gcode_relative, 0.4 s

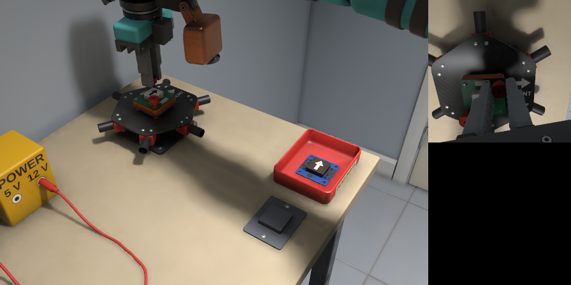R 886 -111 898, 0 0 -100, 18 -98 0, 16. Camera 372 392 1329, 46 -61 -64, -81 -58 -2

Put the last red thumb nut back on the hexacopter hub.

G91 G1 X0.7 Y0.7 Z0.9 A-0.2 B-0.2 C-0.2 S12.2
